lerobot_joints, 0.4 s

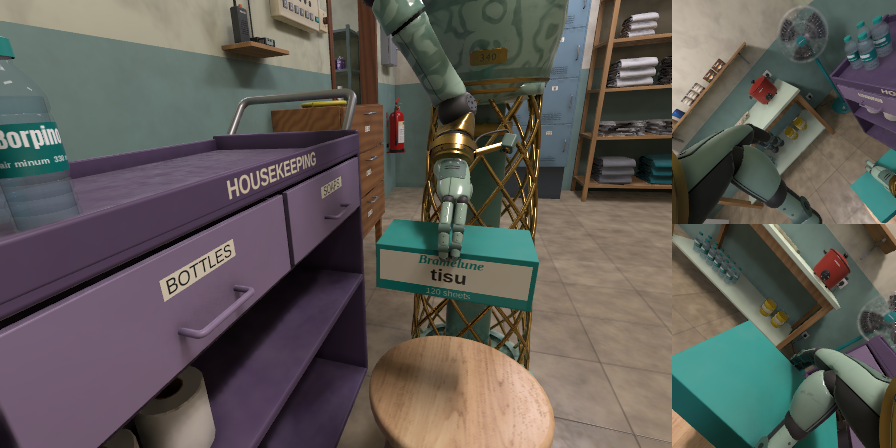R joints 82 -6 30 94 30 59 -34, 365 -32 724, 0 1 -100, 100 -4 0, 81, tips 12 -21 98, 18 97 99, 4 97 101. L joints 153 26 71 113 109 75 -99, 349 54 1140, 0 0 -100, -100 0 0, 81, tips 13 10 103, 18 -89 104, 3 -89 105. Torso joints 696. Camera 850 -16 914, -88 -36 -32, -36 93 -6
{"right_j1.pos": 81.8, "right_j2.pos": -6.3, "right_j3.pos": 30.2, "right_j4.pos": 93.6, "right_j5.pos": 30.3, "right_j6.pos": 59.4, "right_j7.pos": -33.6, "right_grip.pos": 100, "right_thumb_x.pos": 12.2, "right_thumb_y.pos": -20.8, "right_thumb_z.pos": 97.8, "right_index_x.pos": 17.9, "right_index_y.pos": 97.4, "right_index_z.pos": 99.2, "right_middle_x.pos": 3.9, "right_middle_y.pos": 97.3, "right_middle_z.pos": 100.6, "left_j1.pos": 152.8, "left_j2.pos": 25.8, "left_j3.pos": 71.1, "left_j4.pos": 113.0, "left_j5.pos": 109.0, "left_j6.pos": 75.2, "left_j7.pos": -99.1, "left_grip.pos": 100, "left_thumb_x.pos": 12.7, "left_thumb_y.pos": 10.3, "left_thumb_z.pos": 103.3, "left_index_x.pos": 17.8, "left_index_y.pos": -89.0, "left_index_z.pos": 104.3, "left_middle_x.pos": 3.5, "left_middle_y.pos": -89.5, "left_middle_z.pos": 105.3, "t1.pos": 696.3}

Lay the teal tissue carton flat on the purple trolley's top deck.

{"right_j1.pos": 104.1, "right_j2.pos": 2.1, "right_j3.pos": 35.4, "right_j4.pos": 115.4, "right_j5.pos": 38.4, "right_j6.pos": 59.7, "right_j7.pos": -37.6, "right_grip.pos": 100, "right_thumb_x.pos": 11.4, "right_thumb_y.pos": -18.1, "right_thumb_z.pos": 98.9, "right_index_x.pos": 17.6, "right_index_y.pos": 90.9, "right_index_z.pos": 102.4, "right_middle_x.pos": 3.8, "right_middle_y.pos": 93.3, "right_middle_z.pos": 101.6, "left_j1.pos": 152.9, "left_j2.pos": 25.8, "left_j3.pos": 71.2, "left_j4.pos": 113.0, "left_j5.pos": 109.1, "left_j6.pos": 75.2, "left_j7.pos": -99.2, "left_grip.pos": 100, "left_thumb_x.pos": 12.7, "left_thumb_y.pos": 10.3, "left_thumb_z.pos": 103.3, "left_index_x.pos": 17.8, "left_index_y.pos": -89.0, "left_index_z.pos": 104.3, "left_middle_x.pos": 3.5, "left_middle_y.pos": -89.5, "left_middle_z.pos": 105.3, "t1.pos": 696.2}
